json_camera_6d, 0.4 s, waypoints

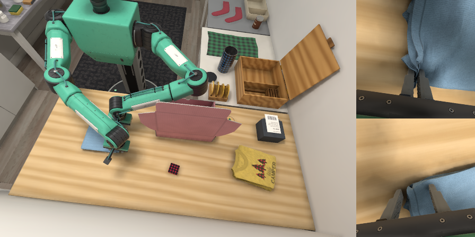R -319 160 861, -34 40 85, -93 -25 -26, 51. L -313 43 932, -19 48 86, -98 -18 -11, 7. Base. Camera 888, 7 -46 -89
{"right": {"position": [-0.319, 0.160, 0.861], "rotation": [-0.106, 0.882, -0.459, -0.935, -0.246, -0.256], "gripper": 0.051}, "left": {"position": [-0.313, 0.043, 0.932], "rotation": [-0.105, 0.860, -0.500, -0.977, -0.184, -0.111], "gripper": 0.007}, "base": [0.000, 0.000, 0.000]}

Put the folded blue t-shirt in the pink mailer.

{"right": {"position": [-0.320, 0.163, 0.866], "rotation": [-0.106, 0.882, -0.460, -0.935, -0.245, -0.256], "gripper": 0.052}, "left": {"position": [-0.314, 0.045, 0.936], "rotation": [-0.104, 0.858, -0.503, -0.977, -0.183, -0.111], "gripper": 0.004}, "base": [0.000, 0.000, 0.000]}
